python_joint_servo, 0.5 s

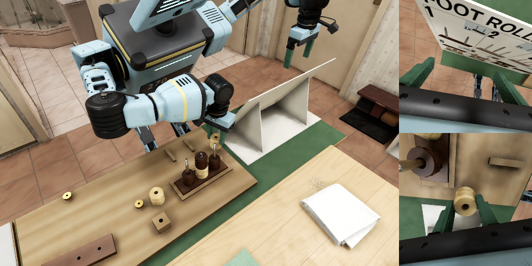R joints 133 21 -96 103 -80 85 -24, 469 -43 83, -1 0 -100, -97 -26 1, 40. L joints 4 131 41 99 125 -89 33, 483 343 252, 0 0 -100, 0 -100 0, 110. Torso joints 323. Base. Camera 900 -457 702, -56 44 -71, 64 77 -2
right.servo_j([2.327, 0.359, -1.683, 1.798, -1.404, 1.490, -0.413])
right.gripper.move(0.040)
left.servo_j([0.062, 2.289, 0.719, 1.724, 2.189, -1.550, 0.574])
left.gripper.move(0.110)
torso.move(0.323)
base.move(0.000, 0.000, 0.000)

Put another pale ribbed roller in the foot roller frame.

right.servo_j([2.463, 0.506, -1.600, 1.797, -1.260, 1.636, -0.538])
right.gripper.move(0.030)
